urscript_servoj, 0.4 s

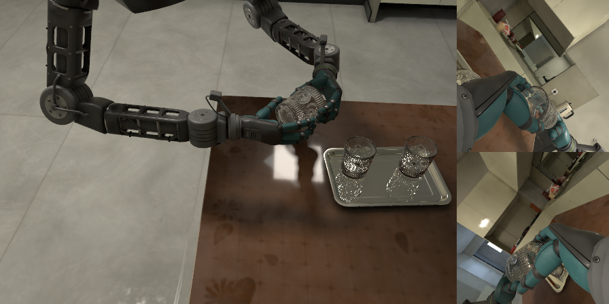R joints 2 27 -33 107 103 -14 10, 480 10 972, 4 100 0, 100 -4 1, 96, tips 15 -10 124, 21 100 126, 4 102 125, -12 98 122. L joints -7 16 -10 106 98 -41 9, 476 62 970, -2 -100 0, -100 2 0, 72, tips 13 -6 125, 21 -94 126, 3 -92 125, -13 -89 121. Torso joints 388. Base. Camera 950 -602 1623, -53 45 -72, 65 76 0
servoj([0.0391, 0.4695, -0.5761, 1.8628, 1.8029, -0.2504, 0.1802]) # right
rq_move(0) # right
set_thumb([0.015, -0.010, 0.124]) # right
set_index([0.021, 0.100, 0.126]) # right
set_middle([0.004, 0.102, 0.125]) # right
set_ring([-0.012, 0.098, 0.122]) # right
servoj([-0.1259, 0.2872, -0.1729, 1.8581, 1.7095, -0.7070, 0.1585]) # left
rq_move(65) # left
set_thumb([0.013, -0.006, 0.125]) # left
set_index([0.021, -0.094, 0.126]) # left
set_middle([0.003, -0.092, 0.125]) # left
set_ring([-0.013, -0.089, 0.121]) # left
set_torso([0.388])
set_base([0.000, 0.000, 0.0000])

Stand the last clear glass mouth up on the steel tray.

servoj([-0.0139, 0.4852, -0.4895, 1.8793, 1.8615, -0.3185, 0.1271]) # right
rq_move(13) # right
set_thumb([0.015, -0.006, 0.124]) # right
set_middle([0.004, 0.100, 0.125]) # right
set_ring([-0.012, 0.100, 0.122]) # right
servoj([-0.0970, 0.3532, -0.1445, 1.8548, 1.7069, -0.7531, 0.1650]) # left
rq_move(104) # left
set_thumb([0.018, -0.036, 0.121]) # left
set_index([0.020, -0.079, 0.127]) # left
set_middle([0.004, -0.083, 0.125]) # left
